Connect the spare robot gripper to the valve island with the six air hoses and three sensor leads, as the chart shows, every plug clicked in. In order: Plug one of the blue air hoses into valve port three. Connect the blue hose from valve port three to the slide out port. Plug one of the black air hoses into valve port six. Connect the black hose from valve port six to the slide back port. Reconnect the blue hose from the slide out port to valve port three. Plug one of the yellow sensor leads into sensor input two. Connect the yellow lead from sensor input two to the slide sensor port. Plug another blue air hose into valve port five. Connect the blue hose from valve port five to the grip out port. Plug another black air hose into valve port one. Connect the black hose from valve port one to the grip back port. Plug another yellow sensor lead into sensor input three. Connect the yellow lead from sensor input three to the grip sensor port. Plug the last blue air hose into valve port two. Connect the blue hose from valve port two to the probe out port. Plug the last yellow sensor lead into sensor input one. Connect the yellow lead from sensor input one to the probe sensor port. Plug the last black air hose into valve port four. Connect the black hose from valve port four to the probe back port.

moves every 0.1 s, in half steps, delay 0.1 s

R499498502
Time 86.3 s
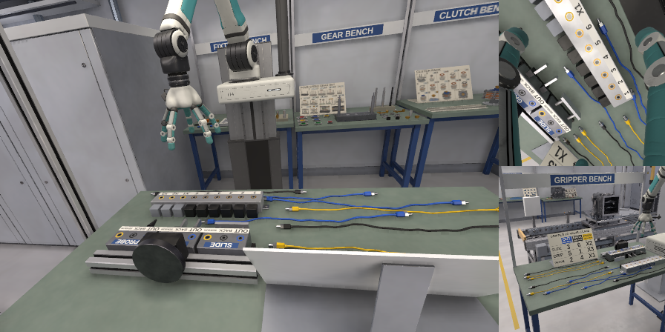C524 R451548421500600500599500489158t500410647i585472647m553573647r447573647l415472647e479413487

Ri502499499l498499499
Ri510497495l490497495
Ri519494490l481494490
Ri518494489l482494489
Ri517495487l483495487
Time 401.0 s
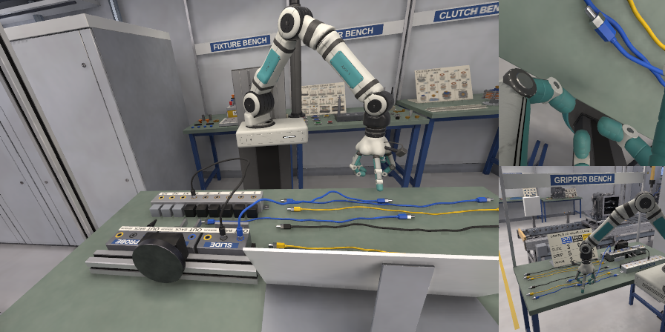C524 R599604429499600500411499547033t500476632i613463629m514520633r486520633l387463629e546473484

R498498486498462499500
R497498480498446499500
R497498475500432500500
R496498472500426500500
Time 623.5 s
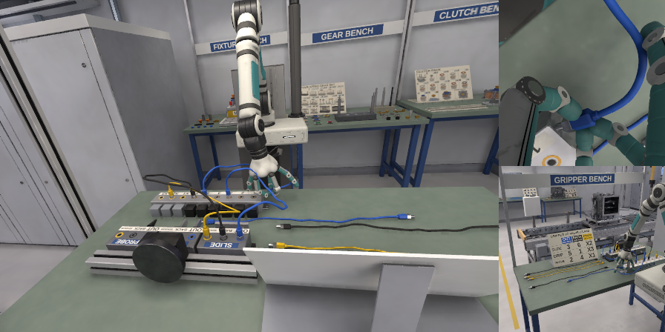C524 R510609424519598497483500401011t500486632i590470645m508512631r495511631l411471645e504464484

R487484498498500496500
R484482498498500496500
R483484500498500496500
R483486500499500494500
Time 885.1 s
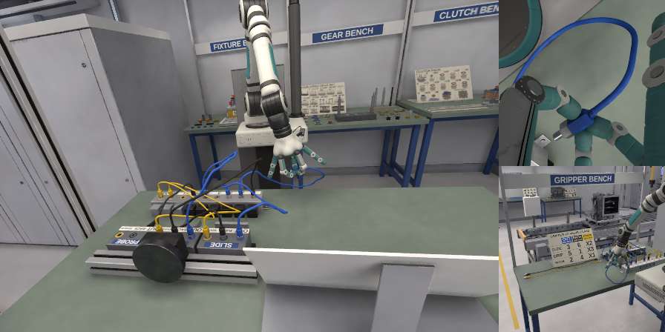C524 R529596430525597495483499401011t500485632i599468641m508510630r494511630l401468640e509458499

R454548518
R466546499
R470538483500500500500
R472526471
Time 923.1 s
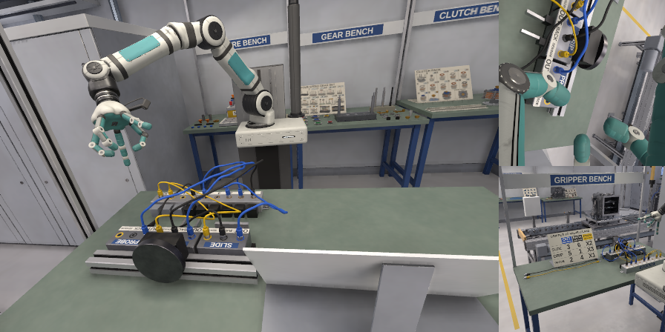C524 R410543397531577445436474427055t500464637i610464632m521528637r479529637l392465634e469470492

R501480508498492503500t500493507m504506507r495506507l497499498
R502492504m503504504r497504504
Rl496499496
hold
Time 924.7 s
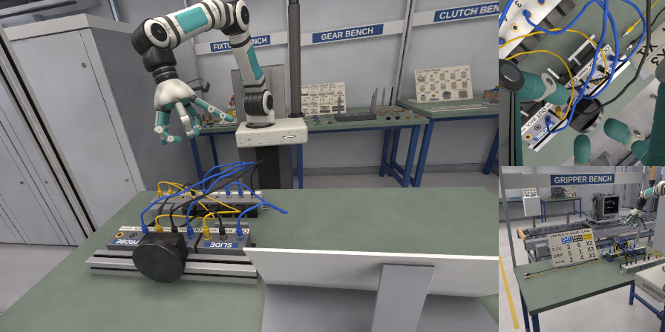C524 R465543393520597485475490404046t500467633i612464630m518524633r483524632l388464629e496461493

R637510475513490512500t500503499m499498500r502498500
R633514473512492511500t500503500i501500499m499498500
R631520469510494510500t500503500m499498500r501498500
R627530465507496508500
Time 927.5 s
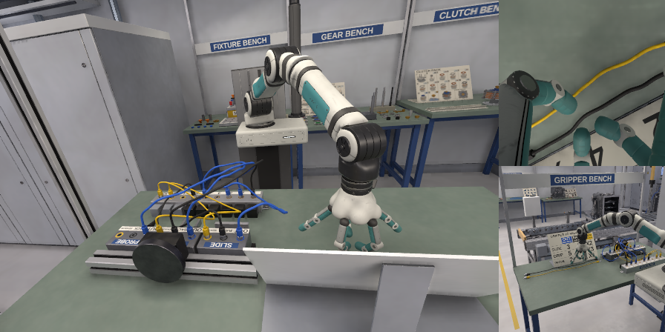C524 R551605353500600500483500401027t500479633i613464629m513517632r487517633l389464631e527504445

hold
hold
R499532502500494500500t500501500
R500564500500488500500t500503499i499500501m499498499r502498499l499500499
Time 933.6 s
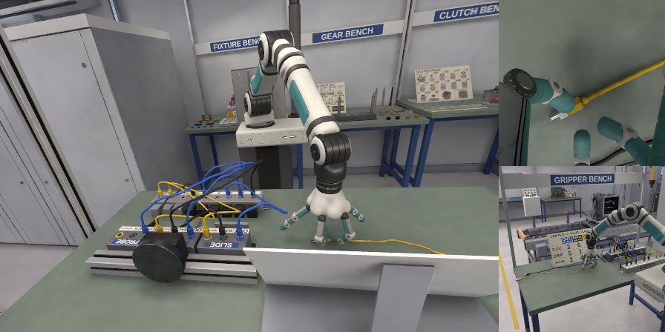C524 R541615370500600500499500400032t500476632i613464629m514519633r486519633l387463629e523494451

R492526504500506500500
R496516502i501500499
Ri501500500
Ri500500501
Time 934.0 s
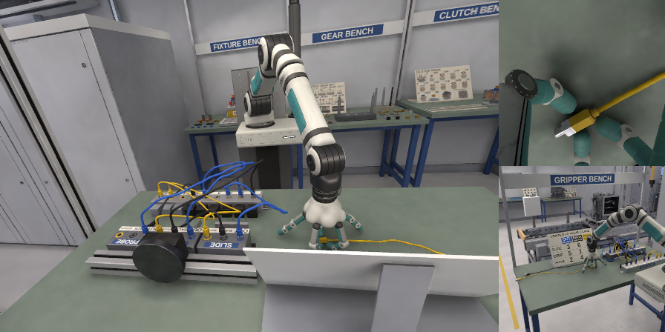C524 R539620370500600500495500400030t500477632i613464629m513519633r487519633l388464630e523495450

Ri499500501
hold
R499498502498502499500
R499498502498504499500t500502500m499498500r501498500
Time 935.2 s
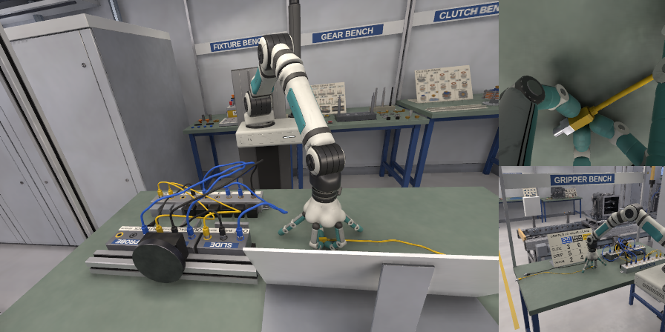C524 R539620370500600500493500400016t500483633i610464632m509513633r491513633l389464631e523495450

Rt500508494i494502505l507502506
R499498502t500508494i494502505l507502506
Ri494502505l507502505
Rt500508495i494502505l507502505
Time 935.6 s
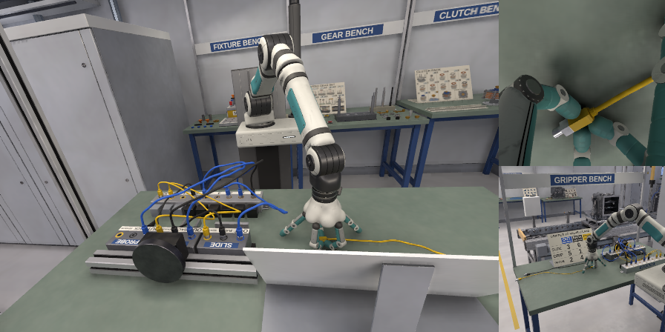C524 R540620370500600500493500400015t500484632i606466635m508512632r491512632l393465635e523495450

hold
Rm497494496r503494496l506502504
R499500502
R499496502i495502504l506502504
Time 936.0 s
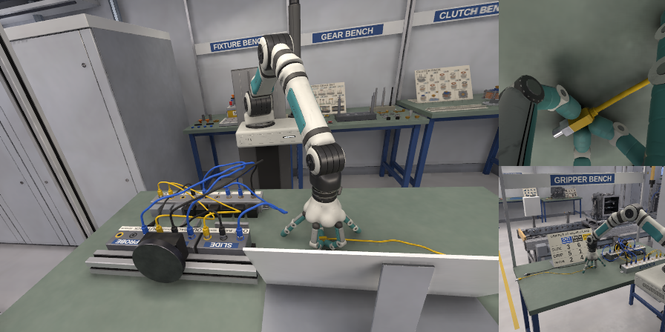C524 R540620370500600500493500400014t500484632i605466636m508512632r492512632l396466636e523495450

R502488504
R506478515499504502500l506502504
R511472531499508502500t500508494l507502504
R515472554500512500500l507502504
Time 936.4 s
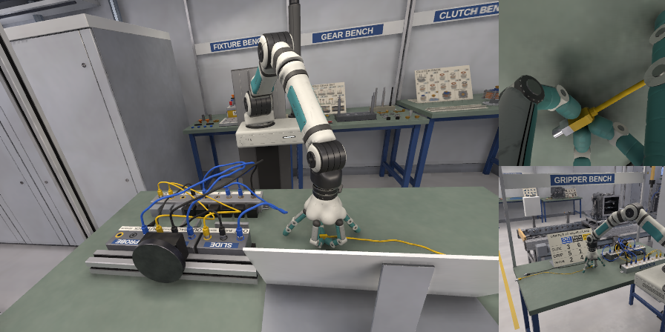C524 R541617372499600500491500400014t500484632i600468640m508512632r491512632l402468640e524491453

R514478571500512500500
R514484584500508497500l505502503
R514488591501504496500
R510490593500502493500
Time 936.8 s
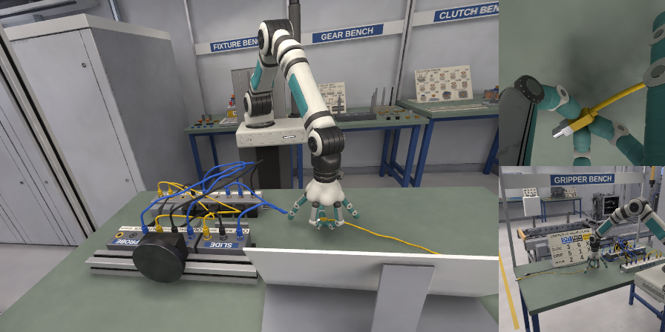C524 R544613388500600499484499401014t500484632i600468640m508512632r491512632l408470644e525480463

R504492594499502492500
R493492592498500489500
R484490591499500484500
R471488588499500482500
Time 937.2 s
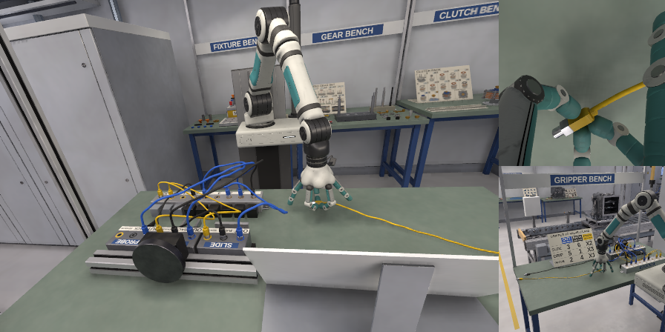C524 R545611407507600498484499401014t500484632i600468640m508512632r491512632l410471645e521470474

R462488584498500483500
R451488578498500486500
R441488568500500487500
R434490551500500490500
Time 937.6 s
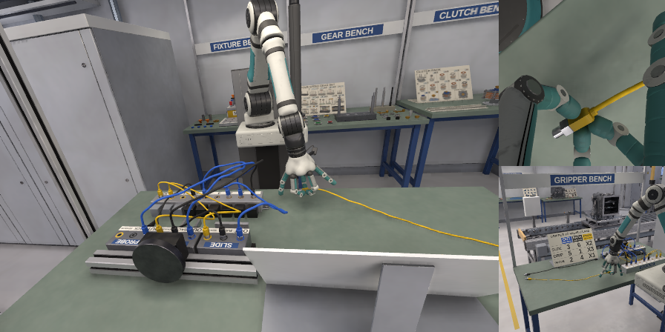C524 R535609426520598496483499401014t500484632i600468640m508512632r491512632l410471645e514463485

R429492534500500493500
R430496513
R438500493m498494497r502494497
R448502479
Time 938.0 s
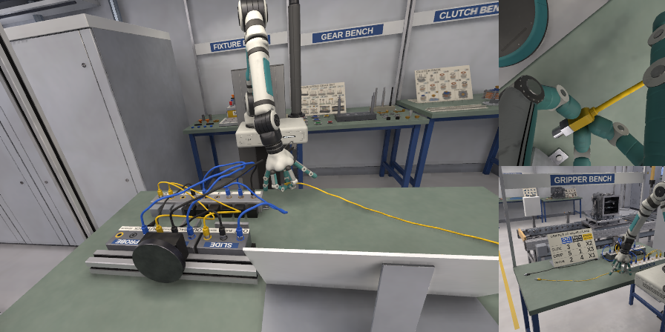C524 R522608430524597496483500401014t500484632i600468640m508512632r491512632l410471645e507462488

R459504474
R471502478
R482500487
R491500496
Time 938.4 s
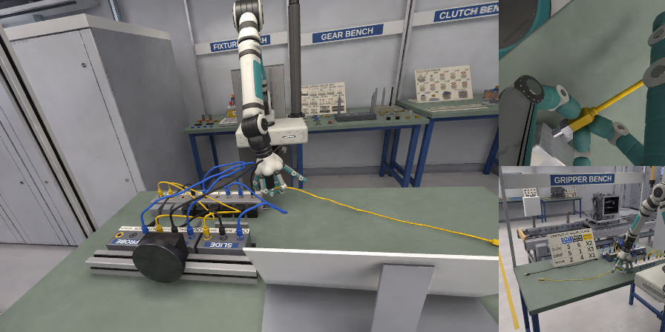C524 R515609425524597496483500401014t500485632i600468640m509512632r491512632l410471645e505464484

Rt500508494m498493495r503494496
R499498502
hold
hold
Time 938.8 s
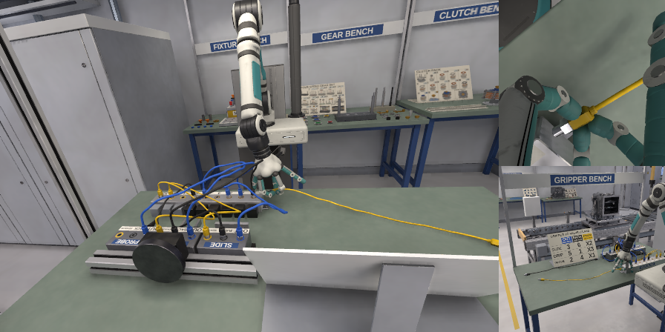C524 R514609424523597496483500401013t500485632i600468640m509511632r491511632l410471645e505464484

hold
R494504505t500510492m496492494r504492494
R488510506t500511492
R480508507
R475502506m496491494
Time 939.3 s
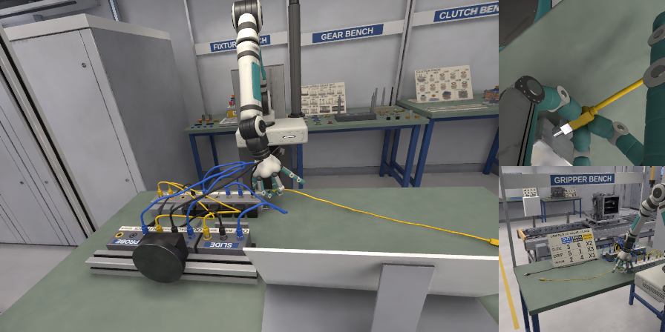C524 R513610425523597496483500401013t500486631i600468640m508511632r492511632l410471645e504464483

R482498504
R492496501
R491492498
R490488500
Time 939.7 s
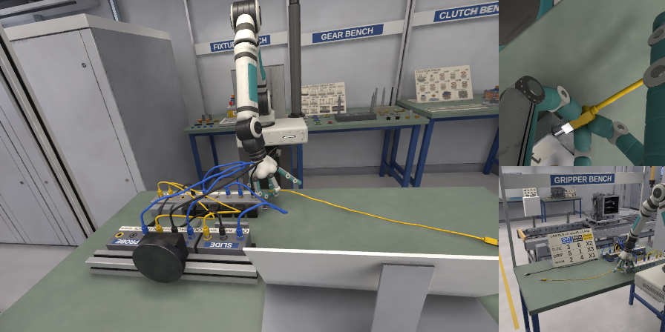C524 R510610425523597496483500401012t500485632i600468640m509511632r493511632l410471645e503464483

R488488499
R488488499
R490490500m493492493r505491493
R493494500
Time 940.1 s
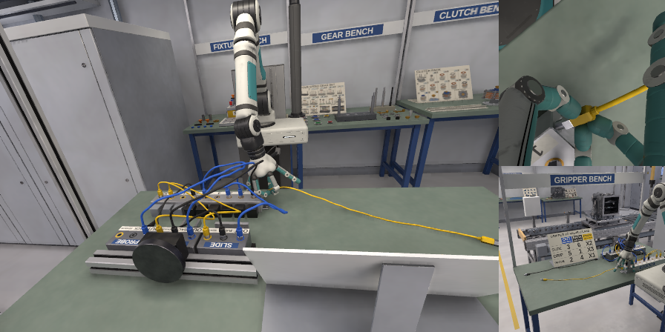C524 R509608425523597496483500401012t500485633i600468640m508510632r494511632l410471645e503464485

hold
hold
hold
hold
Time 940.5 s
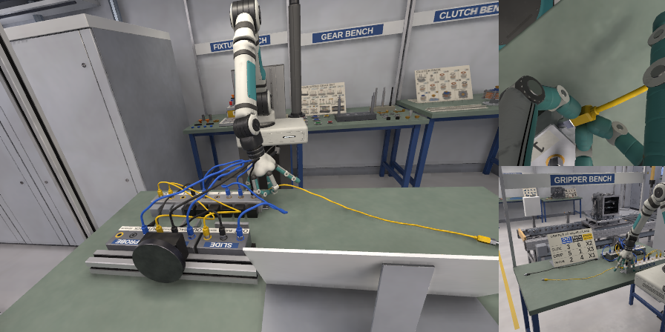C524 R509608425523597496483500401012t500485633i600468640m508510632r494511632l410471645e503464485

hold
hold
hold
R494496505
R494494508
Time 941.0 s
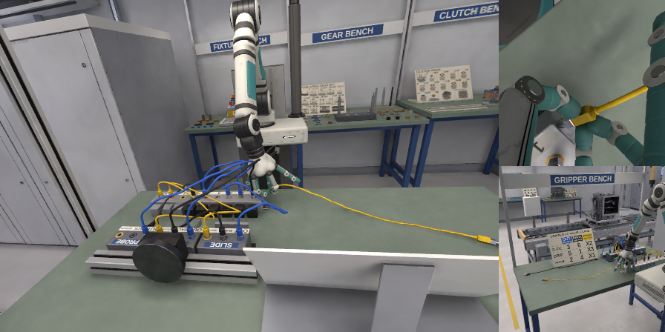C524 R509608425523597496483500401012t500485633i600468640m508510632r494511632l410471645e503463485

R492492507
R492492507
hold
hold
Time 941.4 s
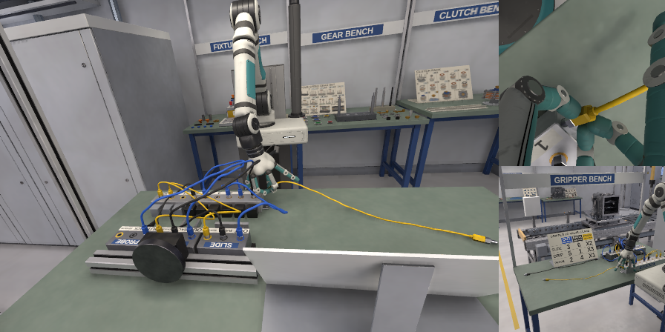C524 R509607426523597496483500401011t500485633i600468640m508510631r496512632l410471645e503463486

hold
hold
hold
hold
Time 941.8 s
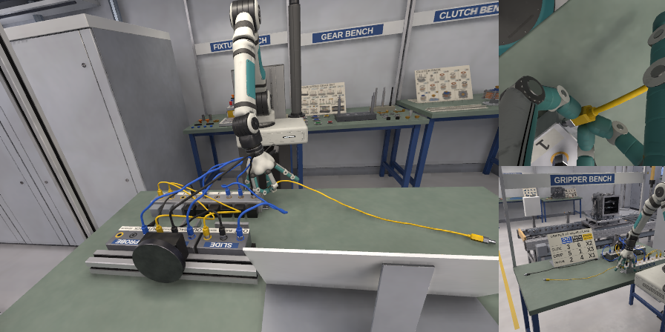C524 R509607426523597496483500401011t500485633i600468640m508510631r496512632l410471645e503463486

hold
hold
R494494505
R491492508
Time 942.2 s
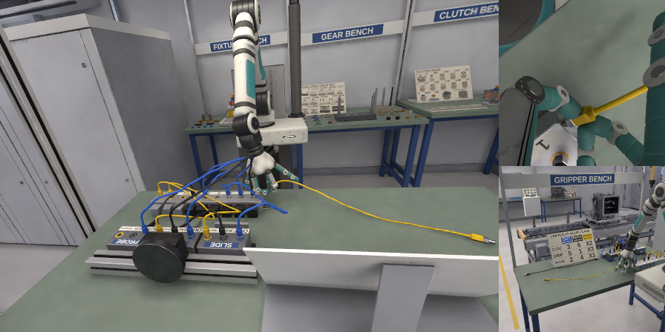C524 R508607426523597496483500401011t500485633i600468640m508510631r497513632l410471645e503463487

R490490510
R488492509
R491494506
hold
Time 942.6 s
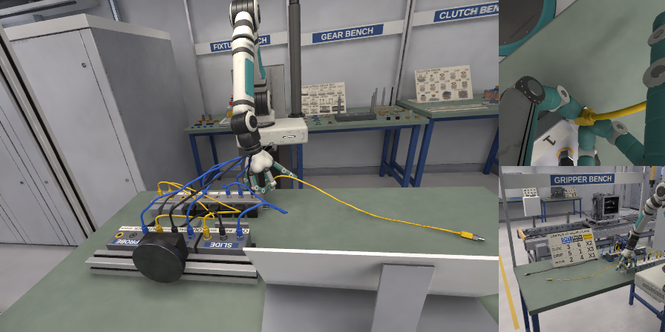C524 R507606428524597496483500401011t500485633i600468640m508510631r497513632l410471645e502462488

hold
hold
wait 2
R500496503
R505492504
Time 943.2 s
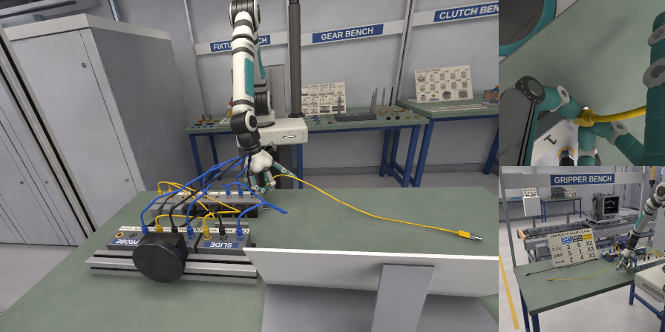C524 R507606428524597496483500401011t500485633i600468640m508510631r497513632l410471645e502462489

R513486512
R520478523
R519464534
R510454543498500499500
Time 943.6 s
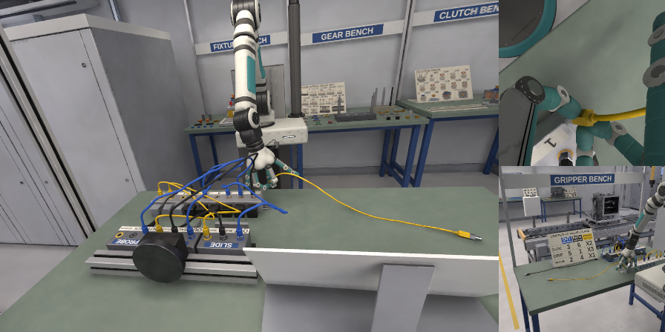C524 R510602431523597496483500401011t500485633i600468640m507510631r495512632l410471645e505459496

R487452548
R462456544500504497500
R435468536501506496500
R417482527499508494500
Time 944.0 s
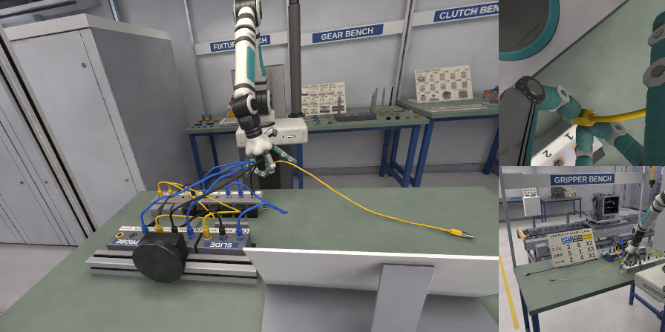C524 R504592441525597494481499402011t500485633i600468640m507510631r495512632l410471645e505456510

R406490522499508494500
R403492519498508496500
R401494518498510496500
R398496518499510494500
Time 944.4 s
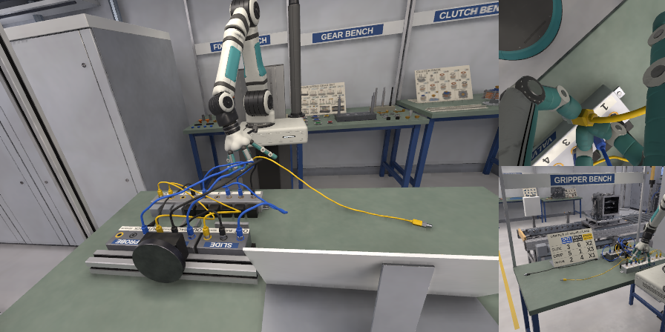C524 R487590445528596491475498403011t500485633i600468640m507510631r495512632l410471645e501456511

R398496518501510496500
R398496518501510496500
R401496518499508494500
R400496517499510494500
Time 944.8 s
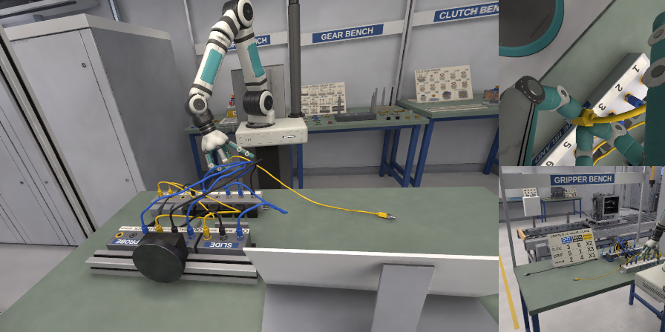C524 R465589449532594488468499405011t500485633i600468640m507510631r495512632l410471645e492458507

R402496511498514493500
R404496505494518491500
R405498493491524486500
R410500482487528480500
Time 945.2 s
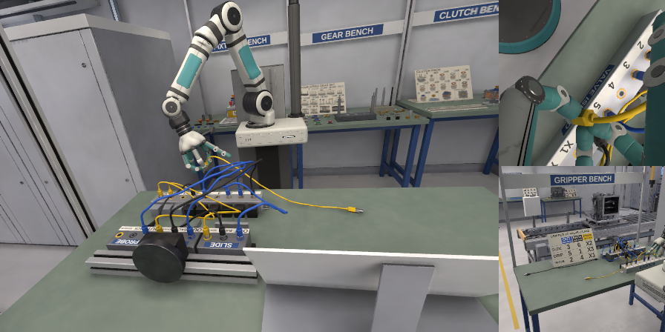C524 R444589450537591481457499410011t500485633i600468640m507510631r495512632l410471645e479462503

R423506469487526480500
R440510460490522483500
R465514451494516488500
R485518444496508495500
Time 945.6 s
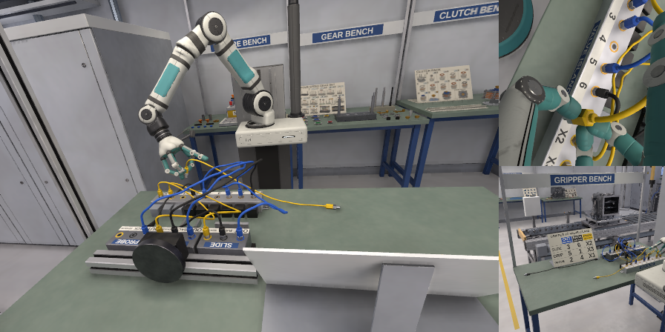C524 R429590443545583467442500419011t500485633i600468640m507510631r495512632l410471645e466470499

R499524444498504499500
R503528452
R504528468
R503526480
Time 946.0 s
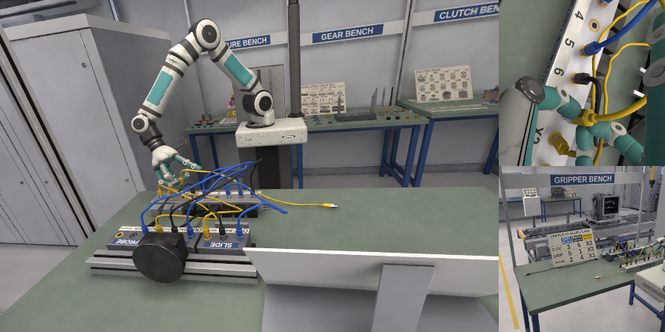C524 R428595431545582466439500420011t500485633i600468640m506510631r494512632l410471645e462474493

R503522490
R504518495
hold
R504508501
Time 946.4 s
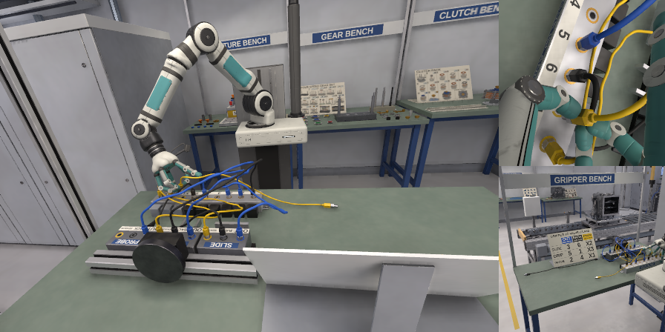C524 R428599430544583465439499421011t500485633i600468640m506510631r495511632l410471645e461476491

hold
hold
hold
hold
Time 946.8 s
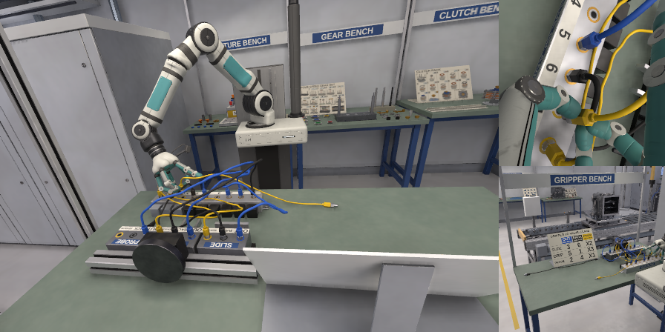C524 R428599430544583465439499421011t500485633i600468640m506510631r495512632l410471645e461476491

hold
hold
hold
hold
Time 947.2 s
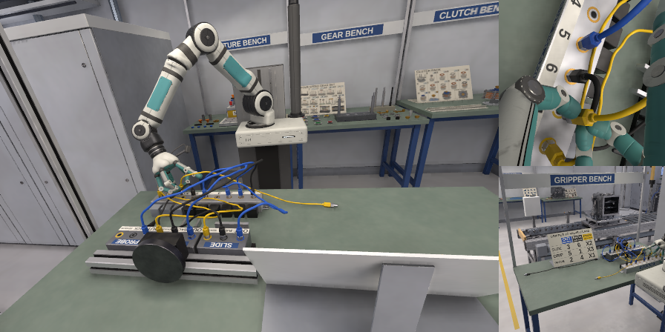C524 R428599429544583465439499421011t500485633i600468640m506510631r495512632l410471645e461476491

hold
hold
hold
hold
